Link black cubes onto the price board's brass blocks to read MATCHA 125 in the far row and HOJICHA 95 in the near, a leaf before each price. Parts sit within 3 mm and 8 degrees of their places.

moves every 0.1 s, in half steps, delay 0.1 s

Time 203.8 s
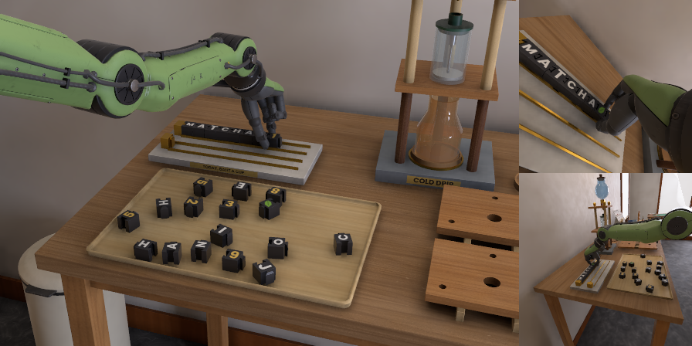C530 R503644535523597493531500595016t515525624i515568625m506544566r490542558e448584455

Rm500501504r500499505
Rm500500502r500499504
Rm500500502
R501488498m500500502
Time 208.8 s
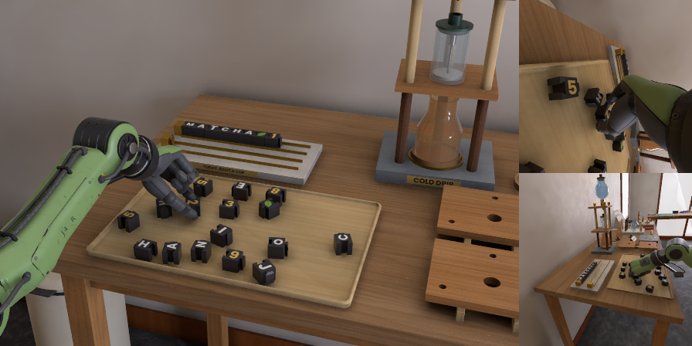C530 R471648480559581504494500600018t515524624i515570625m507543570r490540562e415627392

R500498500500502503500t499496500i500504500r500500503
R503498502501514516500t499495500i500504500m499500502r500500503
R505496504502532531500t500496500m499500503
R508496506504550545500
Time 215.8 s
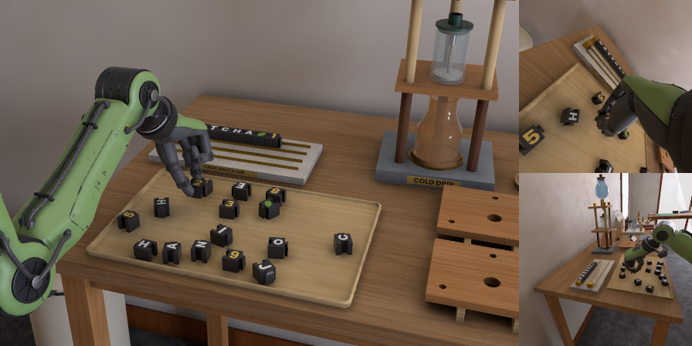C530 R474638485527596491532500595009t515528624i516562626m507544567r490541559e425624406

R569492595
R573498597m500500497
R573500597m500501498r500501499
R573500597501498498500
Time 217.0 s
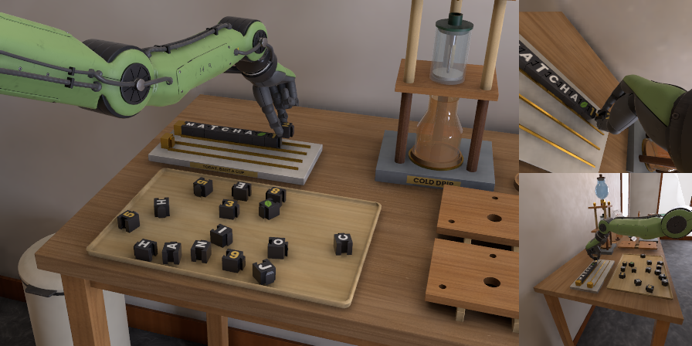C530 R509637533527596491530501595010t515529624i516562626m507545563r489543556e451583453

R500500500501500498500
hold
R502502501502502501500
R503502502500504503500
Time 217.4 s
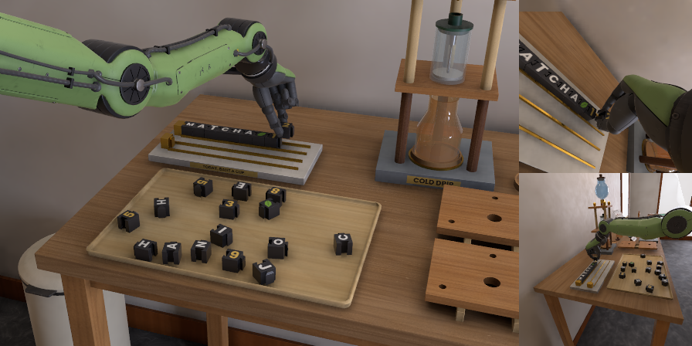C530 R509637533527596491530500595010t515529624i516562626m507545563r489543556e451583453

R503504502500504503500
R500508500
R500510500
R500510500
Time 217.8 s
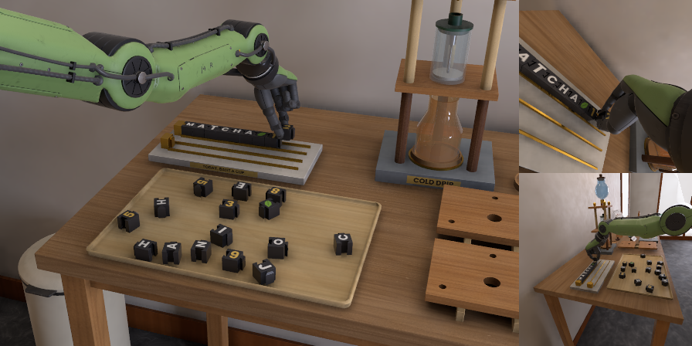C530 R510639533526596491532500595010t515529624i516562626m507545563r489543556e451581454

R500508500
R497510500
R497510500
R498510499500500500500
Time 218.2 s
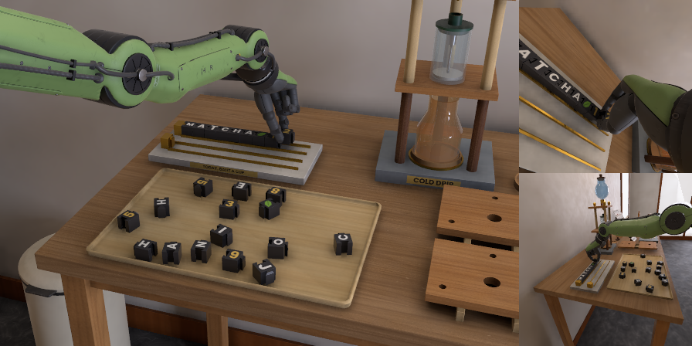C530 R510641533526596491532500595010t515529624i516562626m507545563r489543556e451581455

R500510500
R500510500
R499510502
R499508502
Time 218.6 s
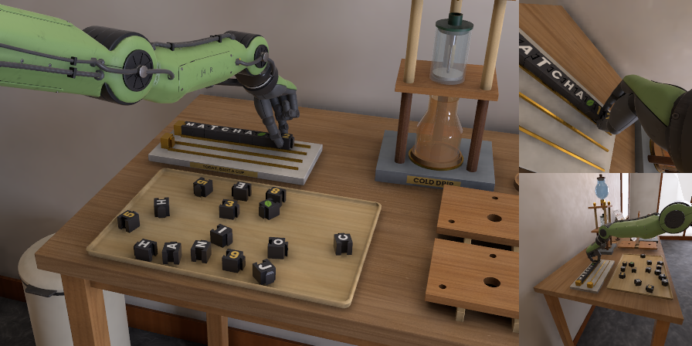C530 R510643533525596491532500595010t515529624i516562626m507545563r489543556e452580455

R500506500t501508498i501492498
Rt501500500i500499500
Rt500499500i500502500
Rt500497500i500503500
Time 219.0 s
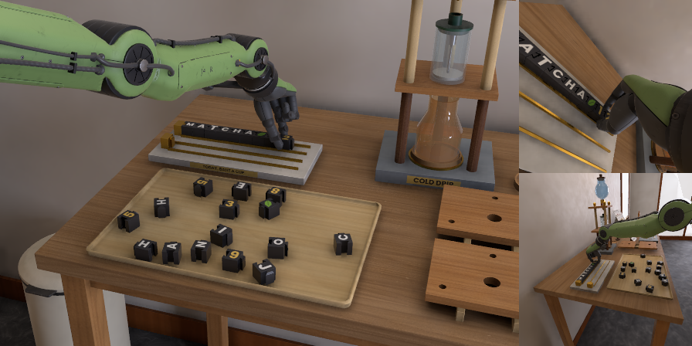C530 R510644533526596492532499595012t515527624i515563626m507545563r489543556e452578456

Rt500497500i500504500
Rt500495500i500507500m500500502r500499502
Rt500498500i500505499m500498506r501498506
Rm500498507r501497507
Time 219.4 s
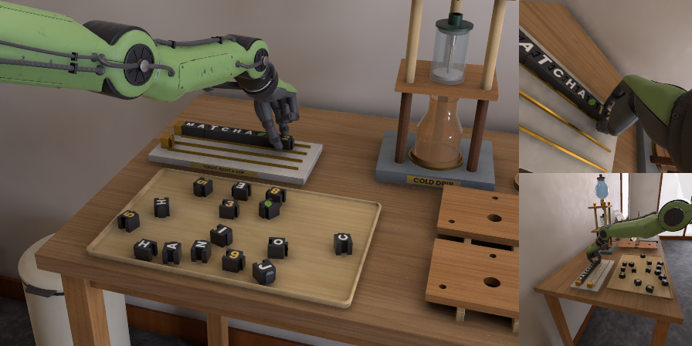C530 R510645533525596492532500595019t515523624i515569626m507545564r489542557e452578456

Rt500501500m500499508r501498506
Rm500500506r500499505
Rr500500503
hold
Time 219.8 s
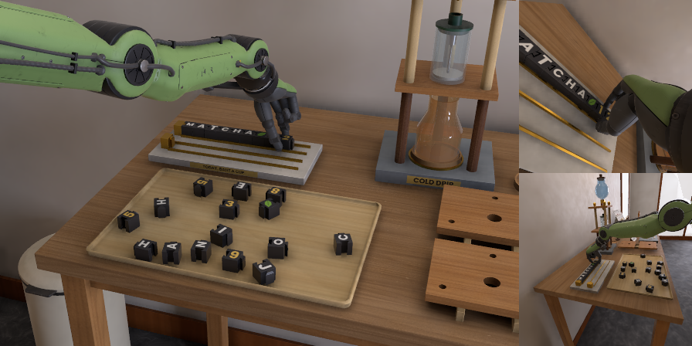C530 R510644533525596492532500595018t515524624i515570625m507543573r490540565e452578456

hold
R497476500500502500500r500500501
R495454496500504503500t500498500i500502500
R484458481504514508500
R471472464507524515500
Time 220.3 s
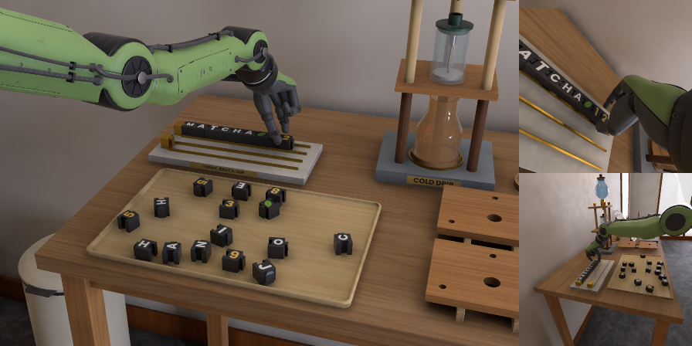C530 R509640533525597492534500594019t515524624i516571625m507544574r490540566e451582454

R460484453508530520500
R454490444512536524500
R445498436517542525500
R442500430518546526500
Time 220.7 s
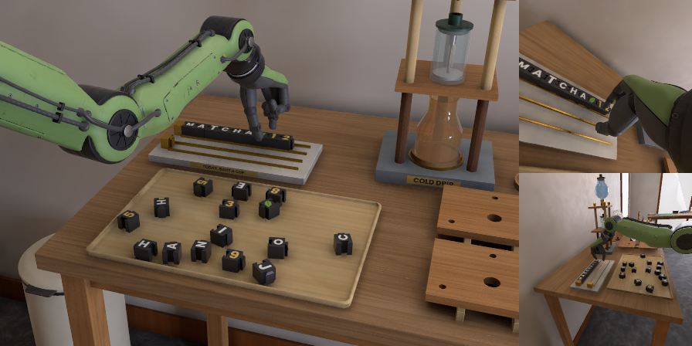C530 R501635524510599495553499585021t515522624i515572625m507544574r490540566e446598444

R440500429521546525500
R440500429524544522500
R437502427526542522500
R434502425528538520500
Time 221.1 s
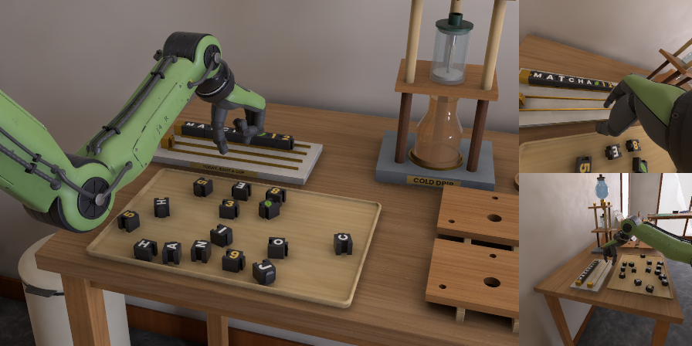C530 R487635509493599511578499563021t515522624i515572625m507544574r490540566e438613428

R430504422529536518500
R429504421531532518500
R430506422533526516500
R436512429531520512500
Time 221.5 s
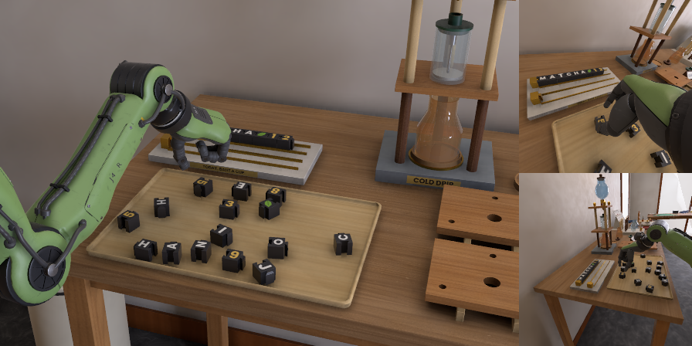C530 R472636493485592536592499540021t515522624i515572625m507544574r490540566e427624406

R445520440527514510500
R459528458520506507500
R473530476511502505500
R485520489
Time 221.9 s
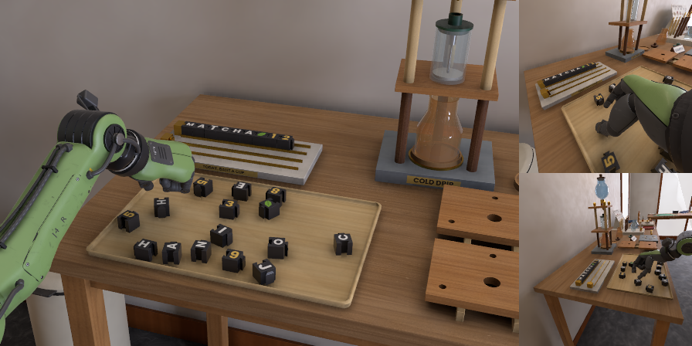C530 R461639481484582555596499529021t515522624i515572625m507544574r490540566e415626384

R495508496502500501500
hold
hold
R503514502
